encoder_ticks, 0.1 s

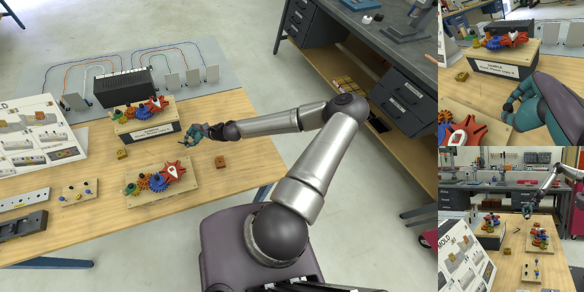R joints 46 79 59 113 14 -6 -43, 498 196 120, -18 68 -71, 97 25 0, 6, tips 15 32 124, 15 62 126, 6 45 63, -10 42 56, -22 41 51. Torso joints 765. Base. Camera 11 141 837, 53 -9 -85, -17 -99 0
2571,2943,2714,3333,2205,1985,1560,6,15,32,124,15,62,126,6,45,63,-10,42,56,-22,41,51,765,0,0,2048

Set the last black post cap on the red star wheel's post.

2532,2947,2712,3362,2186,2004,1546,0,16,46,120,17,48,122,6,45,63,-11,43,56,-21,41,51,765,0,0,2048
